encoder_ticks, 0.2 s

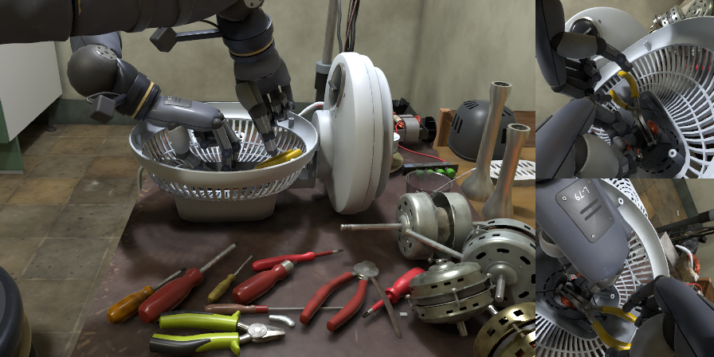R joints 84 -3 -85 38 87 -66 -60, 690 33 106, 31 -32 -90, -1 94 -33, 32, tips 15 15 124, 15 79 125, 7 44 74, -10 40 66, -22 39 60. L joints 76 25 -101 100 -164 75 -83, 610 58 49, 32 3 -95, -94 -6 -32, 5, tips 15 -38 122, 24 -57 124, 6 -59 124, -10 -41 61, -21 -41 55. Torso joints 352. Camera 666 -646 396, 3 89 -45, 100 -2 2
3003,2017,1085,2482,3036,1301,1370,32,15,15,124,15,79,125,7,44,74,-10,40,66,-22,39,60,2909,2336,896,3180,182,2904,1106,5,15,-38,122,24,-57,124,6,-59,124,-10,-41,61,-21,-41,55,352

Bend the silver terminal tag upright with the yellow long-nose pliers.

2997,2012,1090,2468,3045,1300,1326,38,15,10,124,15,83,125,7,44,74,-10,40,66,-22,39,60,2901,2334,892,3170,182,2896,1108,3,15,-38,122,24,-57,124,6,-56,124,-10,-41,61,-21,-40,55,351
